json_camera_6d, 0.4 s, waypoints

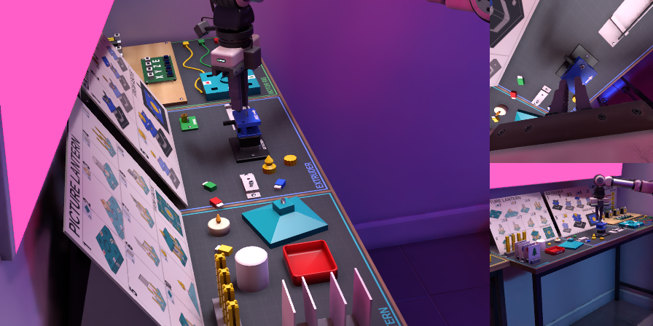R -10 -118 1573, 6 87 48, 46 -45 76, 13. Camera 763, -7 -87 -48
{"arm": {"position": [-0.010, -0.118, 1.573], "rotation": [-0.883, -0.177, 0.434, 0.464, -0.453, 0.761], "gripper": 0.013}}

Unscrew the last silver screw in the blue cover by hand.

{"arm": {"position": [-0.013, -0.126, 1.602], "rotation": [-0.312, -0.441, 0.841, 0.948, -0.200, 0.246], "gripper": 0.013}}
